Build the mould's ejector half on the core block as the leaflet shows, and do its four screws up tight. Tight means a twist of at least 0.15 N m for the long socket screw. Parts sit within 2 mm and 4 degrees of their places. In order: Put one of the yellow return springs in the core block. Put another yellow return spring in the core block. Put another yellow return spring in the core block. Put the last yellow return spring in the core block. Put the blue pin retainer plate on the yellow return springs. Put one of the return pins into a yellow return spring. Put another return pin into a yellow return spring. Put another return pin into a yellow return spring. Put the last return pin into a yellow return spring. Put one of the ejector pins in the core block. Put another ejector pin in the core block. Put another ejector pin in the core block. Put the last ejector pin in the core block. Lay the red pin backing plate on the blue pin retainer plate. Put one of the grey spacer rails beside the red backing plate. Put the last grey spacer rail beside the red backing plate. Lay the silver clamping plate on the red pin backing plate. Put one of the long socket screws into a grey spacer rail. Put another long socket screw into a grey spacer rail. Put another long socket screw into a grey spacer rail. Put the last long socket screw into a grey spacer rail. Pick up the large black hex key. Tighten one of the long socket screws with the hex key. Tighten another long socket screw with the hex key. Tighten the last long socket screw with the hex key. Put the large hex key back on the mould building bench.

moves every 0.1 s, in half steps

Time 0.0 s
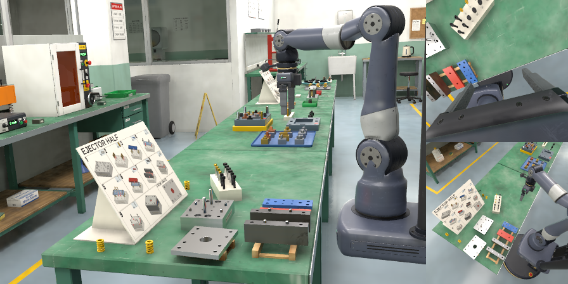C513 R559566650499600500535500594110e615499588

hold
R500496500
R500486500e500488500
R500474500e500472500
R500464500e500460500
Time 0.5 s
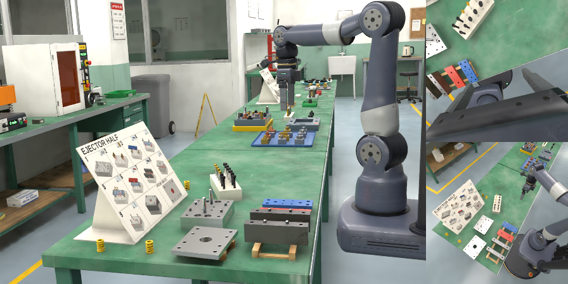C513 R559562650499600500535500594110e615497588

R502456499e500458500
R503448501e500458500
R501450502e500460500
R500458500e500460500
R500462500e500460500
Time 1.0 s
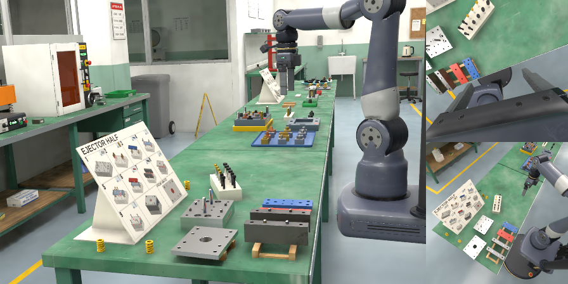C513 R559549650499600500535500594110e615485588

R500460500e500458500
R500458500e500458500
R500460500e500460500
R500458500e500460500
R501458502e500460500
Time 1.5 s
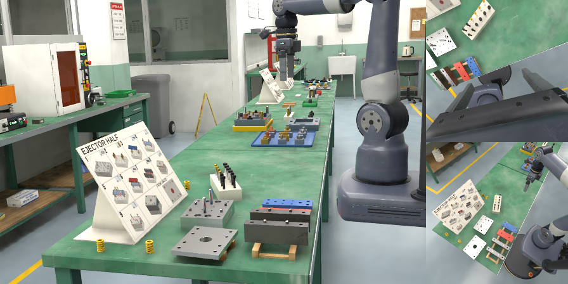C513 R559539650499600500535500594110e615474588

R503460501e500460500
R502460499e500460500
R500462500e500460500
R500462500e500460500
R500468500e500460500
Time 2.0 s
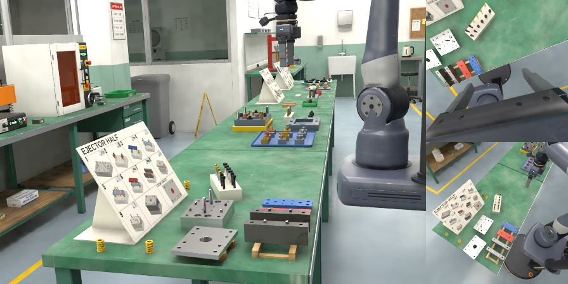C513 R559528650499600500535500594110e615463588

R500480500e500466500
R500492500
hold
hold
hold
hold
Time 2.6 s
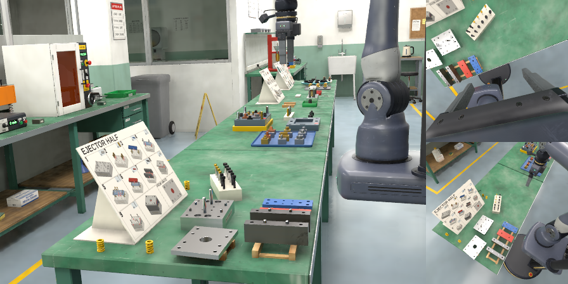C513 R559525650499600500535500594110e615459588

B501500500
B509499503
B522497508
B537495513
B548494516
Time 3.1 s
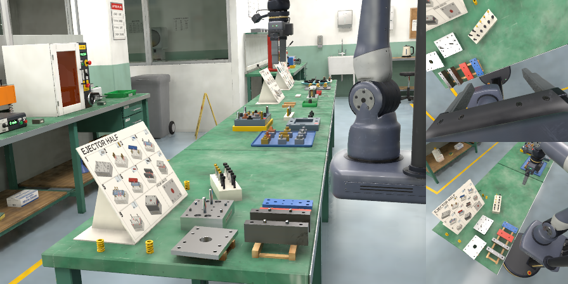C513 R553525651499600500533500594110e607459592

B556493519
B558493520
B556494520
B550494517
R504498499 B541495514
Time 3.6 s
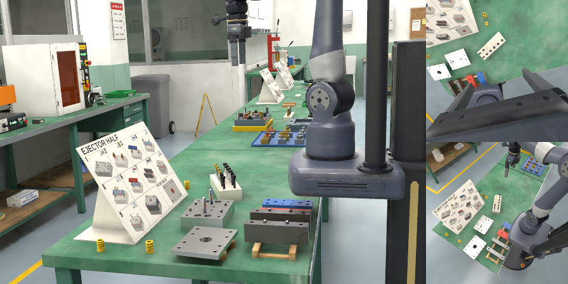C513 R517526660500600500526500597110e579459603

B528497510
B513499505
hold
hold
hold
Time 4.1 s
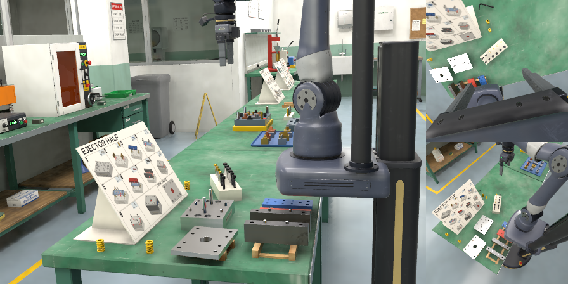C513 R510525661499600500524500597110e572459605

hold
hold
hold
R490522502500492500460
R479548505500484500460
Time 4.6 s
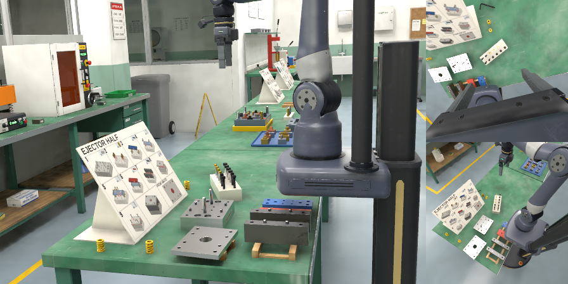C513 R508529661499600500520500598102e572459606

R467574510500476500460
R460590511500468500460
R457598510500466500460
R455602510500466500464
R455600510500466502500
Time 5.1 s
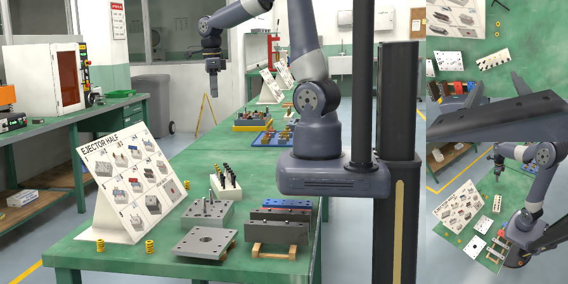C513 R497554664500600500491500600057e559461616

R457600510500466502500
R458598512500466500500
R456600512500466500500
R455600510500466502500
R455600510500466502500
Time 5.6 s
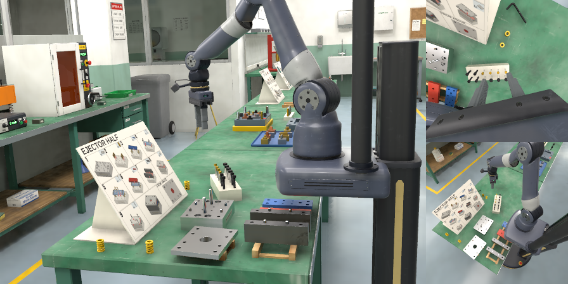C513 R486579667501600499463501593044e540469629

R455600510500466502500
R456600512500466502500
R456600512500466502500
R456600512500466502500
R461600509500466500500
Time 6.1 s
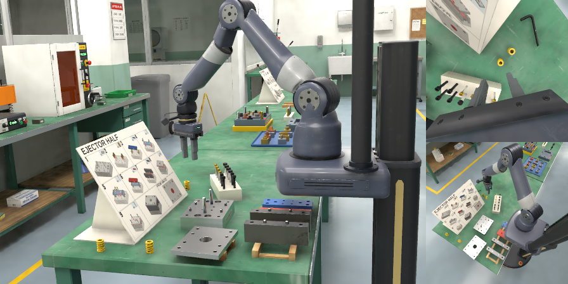C513 R472610670500600499433501574044e520486640

R471596507500468500500
R484578504500474502500
R496554501500482502500
R500526500
R500506502502498502500
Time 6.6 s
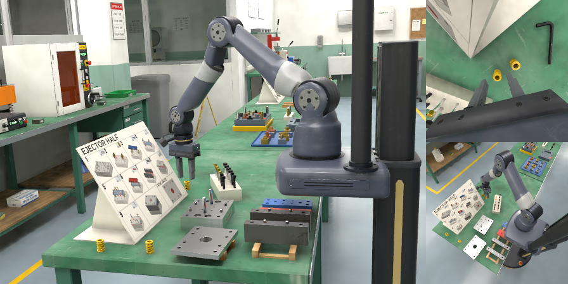C513 R469626671501600500421501561044e510499645

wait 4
R504498499
hold
hold
R502498500
hold
hold
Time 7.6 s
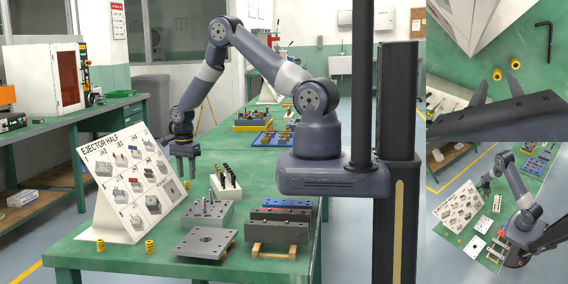C513 R469625671500600500421500561044e511498645

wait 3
R500514500500500500488
R500528500
R500532500
R500526500
R502514500
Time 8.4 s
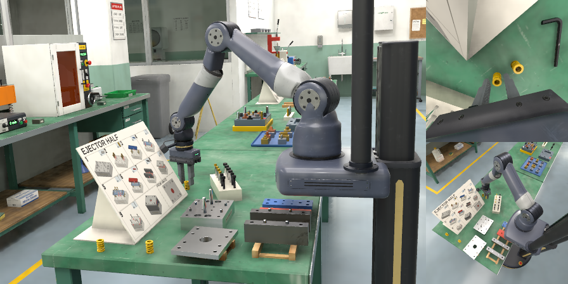C513 R469632671500600500421500561032e508503647

hold
hold
R502498500500500500468
hold
hold
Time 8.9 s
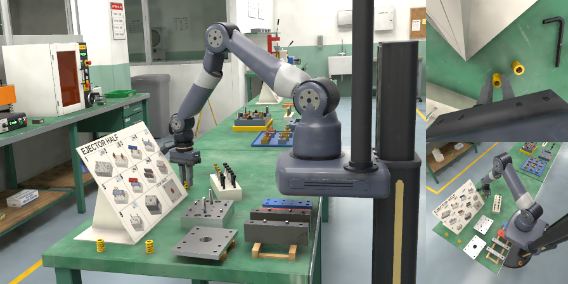C513 R469632671500600500421500561020e508503647

hold
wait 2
R500476500
R502448498
R506424488
R512418473
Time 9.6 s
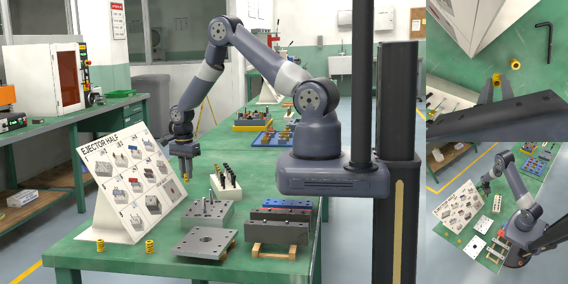C513 R469623670500600500421500561019e512496644

R523436441
R533464412
R535480402
R534482400
R532482398
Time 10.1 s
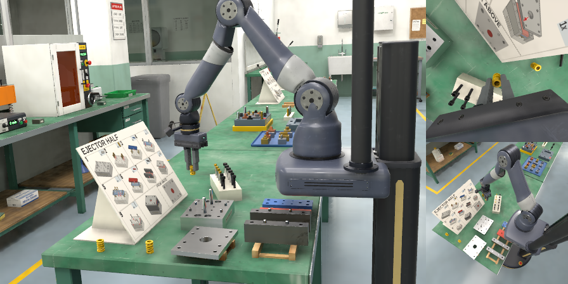C513 R477612648500600501421500561019e518483630

R528482397
R523484396498500500500
R519484397
R515482396
R511482395
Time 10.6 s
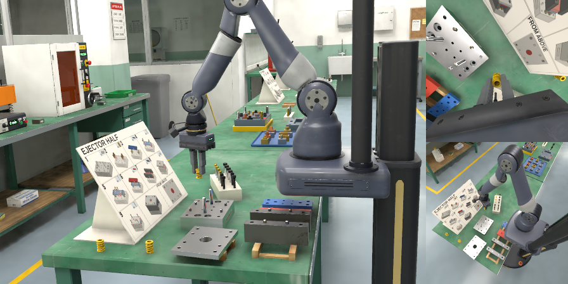C513 R483608620500600500421500561019e522475613

R506484394
R502484395
R498482394
R495484397
R491488397
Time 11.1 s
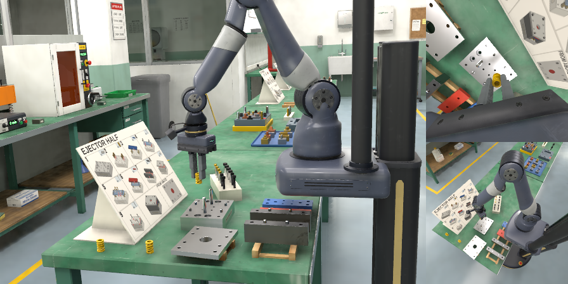C513 R483604594500600500421500561019e526473597

R490494404
R493512434
R497528468
R500522490
hold
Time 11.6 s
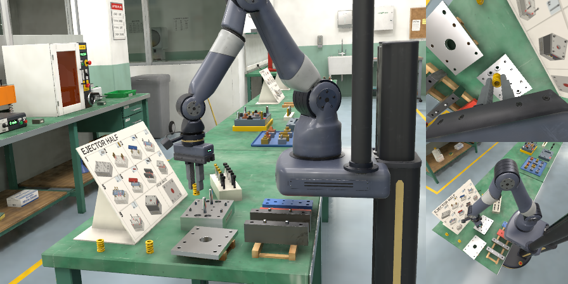C513 R482607575500600500421500561019e523476589

hold
hold
hold
hold
R500500502
hold
R500498502
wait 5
R503514503
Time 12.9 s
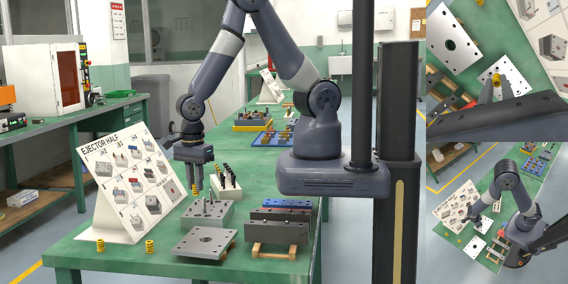C513 R482607575500600500421500561019e523476589

R503532505
R503548503
R502556502
R502548500
R502532502
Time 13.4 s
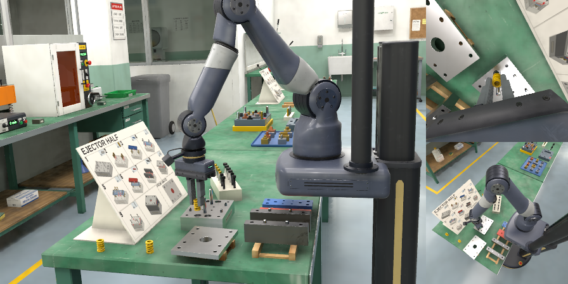C513 R482619576501600500421501561019e514484586

R502516502
hold
hold
R500498502
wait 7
R502500502
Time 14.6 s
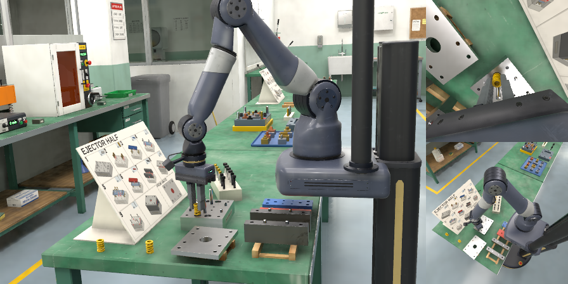C513 R482621576500600500421500561019e512485586

R502502502
R502504502
R500504500
R500504502
hold
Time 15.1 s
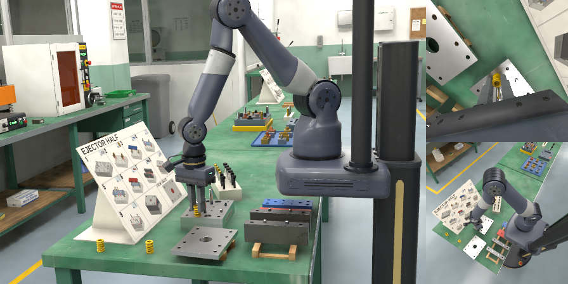C513 R482623576500600500421500561019e511486586

hold
R500500502
R500500500
hold
R504498499
hold
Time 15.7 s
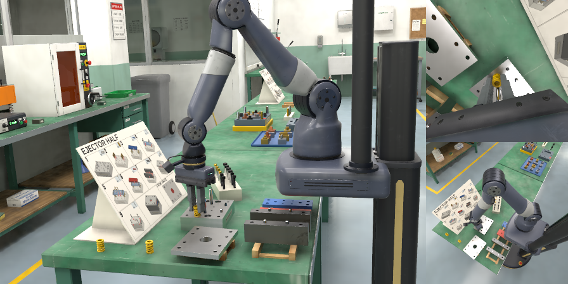C513 R482623576500600500421500561019e511486586

R502500502
hold
R500504502
R500506502
hold
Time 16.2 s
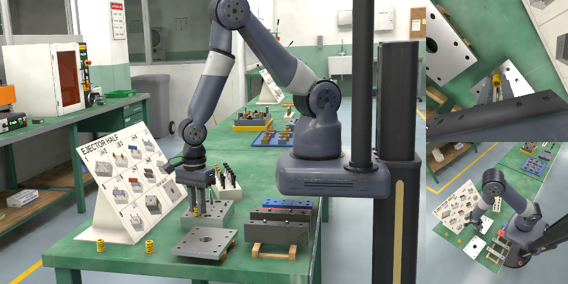C513 R482624576500600500421500561019e511487585

hold
R502500502500500500514
R502500502500500500507
hold
hold
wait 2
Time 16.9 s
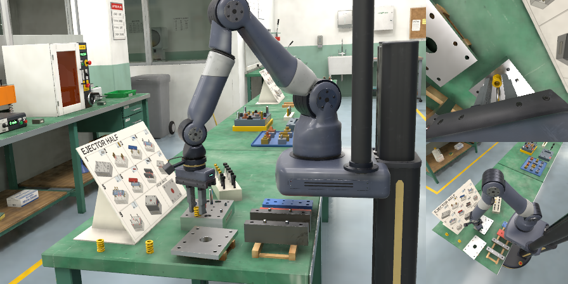C513 R482624576500600500421500561026e510487585

R500476502
R500452500500500500518
R494430491
R483428479
R461460456
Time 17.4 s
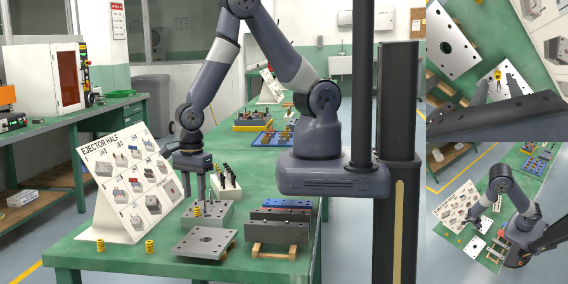C513 R480611573500600500421500561044e519479587

R444502435
R435526425
R435528425
R437528424
R437528424
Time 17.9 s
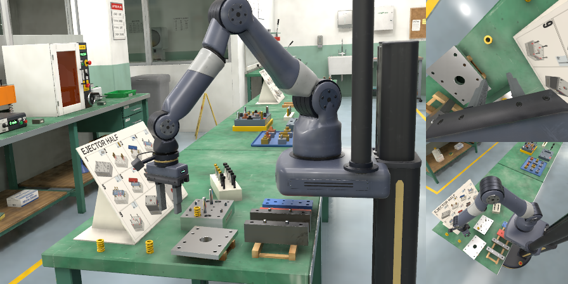C513 R463616553501600500421501561044e510491576

R440530428
R444532435
R463534457
R482536477
R496522493
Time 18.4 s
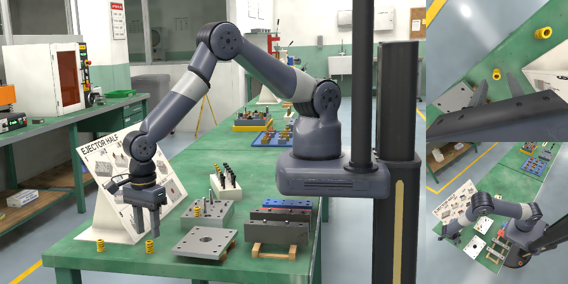C513 R451625539501600500421501561044e503506567

R500506500500500502500
hold
hold
R502498502
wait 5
R505510505500500500488
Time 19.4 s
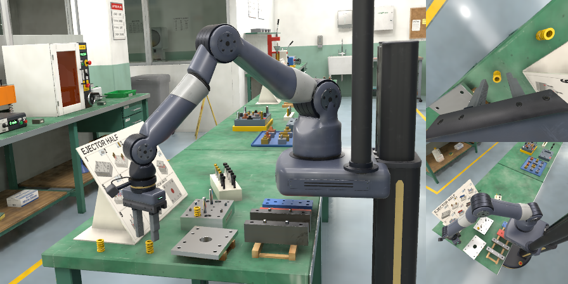C513 R451626538500600500421500561044e502507567

R508522506
R507526505
R505524503
R502514502
hold
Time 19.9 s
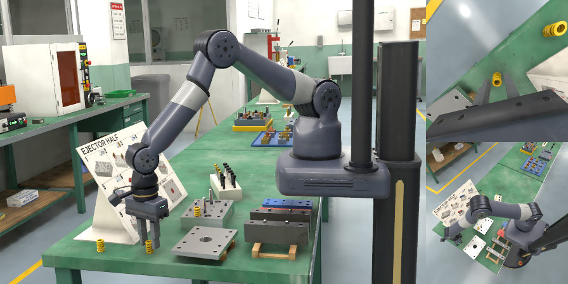C513 R452632539501600500421500561032e501510566

hold
R502498502498500500468
hold
R502498502500500500500
hold
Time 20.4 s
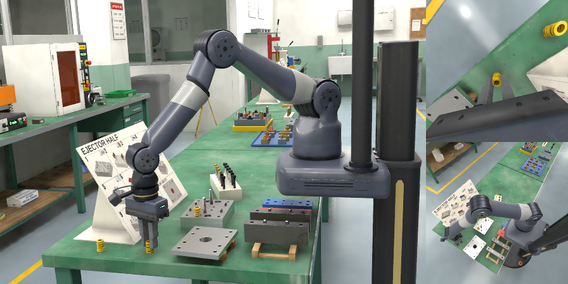C513 R452632539500600500421500561019e501510566

hold
hold
hold
hold
R500476502
R500450502
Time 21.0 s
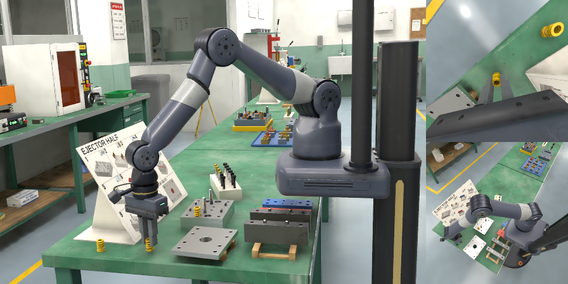C513 R452629539500600500421500561018e501509567

R503424503
R509412510500502500500
R525424535
R545452563
R557472579
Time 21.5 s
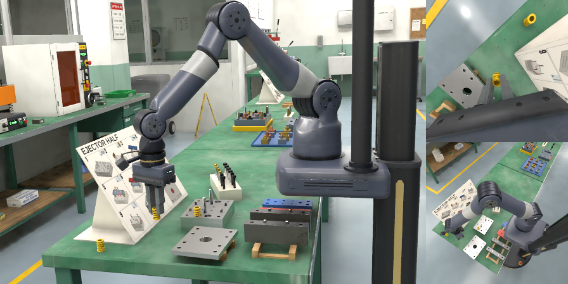C513 R458611549500600500422500562018e509493573

R560482585500502500500
R560486585
R562486584
R560486585
R560486585502502500500
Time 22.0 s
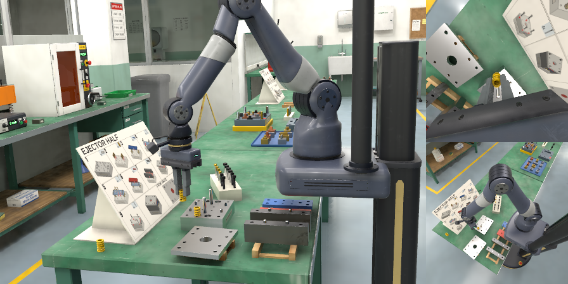C513 R473608570500600499422500563018e518480586

R560486585
R560486585
R561486587
R560488585500502498500
R560496583
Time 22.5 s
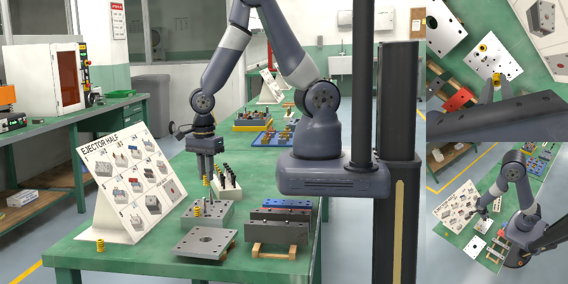C513 R491605595500600499423501564018e527472598

R556510575
R535546547
R513576520
R503574505
R500550502500502502500
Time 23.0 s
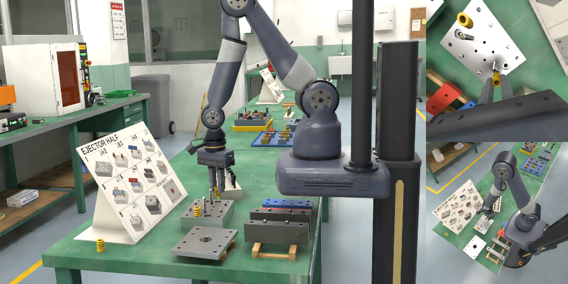C513 R497618604501600500423501564018e518478604

R502524500
hold
hold
hold
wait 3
R500502502
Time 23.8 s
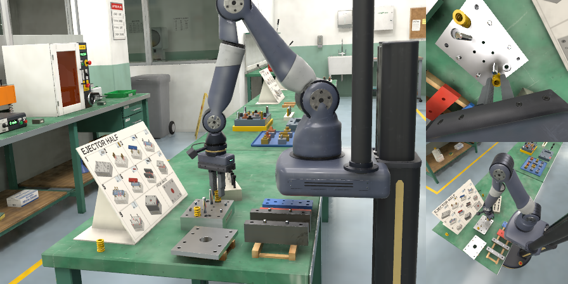C513 R497621604500600500424500565018e515480604

R501506504
R501506504
hold
R500500502
hold
R500500500
hold
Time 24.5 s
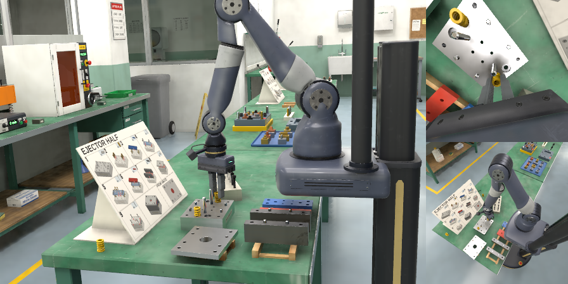C513 R497622604500600500424500565018e514481605

R502500500
hold
R502500502
R502502502
R502504502
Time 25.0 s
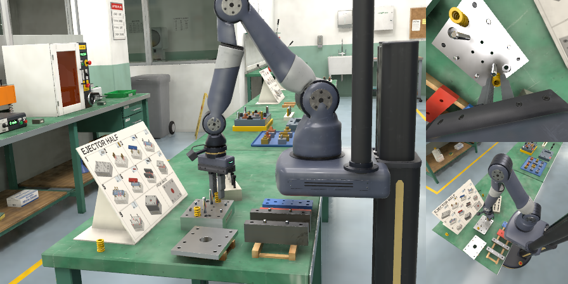C513 R497623604500600500424500565018e513482605

R502506500
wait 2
R500498502
hold
R500500502500500500515
R502500500500500500508
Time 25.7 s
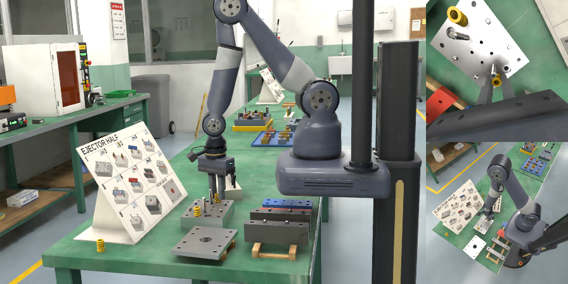C513 R497624604500600500424500565025e512483605

hold
R502498502
hold
hold
hold
R500476500
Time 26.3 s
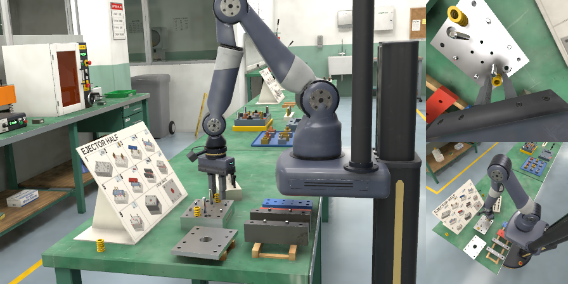C513 R497624604500600500424500565026e512482605

R501450504500498500518
R506430517500496500500
R511428539500494500500
R518456570500494500500
R522490596500492500500
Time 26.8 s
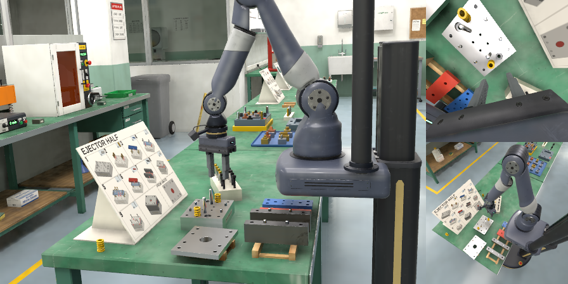C513 R499609612500600500421500561044e528471610

R520506606500490498500
R515508609500490500500
R505510610502492500500
R494510608502492500500
R477510604502490500500
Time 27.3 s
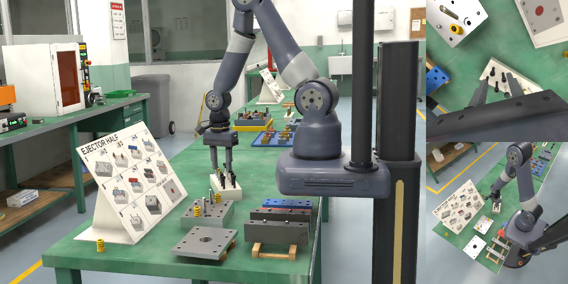C513 R501611642500600499416500555044e529474628

R459510600502490500500
R441510590502490500500
R427510576500492500500
R414510565500492500500
R406510556502492502500
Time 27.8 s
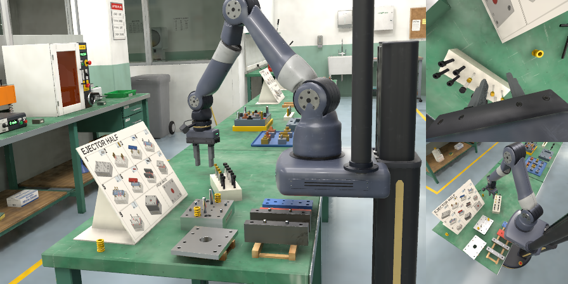C513 R483613664501600499412501547044e522484640

R404508547502490502500
R403510541500490500500
R413526532500490500500
R432544524500492502500
R462550513500494502500
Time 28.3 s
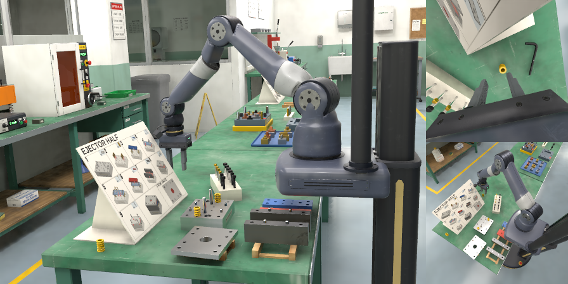C513 R459619675501600499408501539044e509500645

R489546505500496502500
R502526500
hold
hold
hold
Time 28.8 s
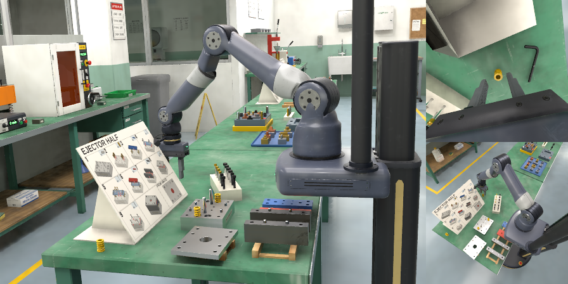C513 R458626675500600500407500537044e506505646

hold
hold
R502498498
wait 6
R500512502500498500488
R498526502
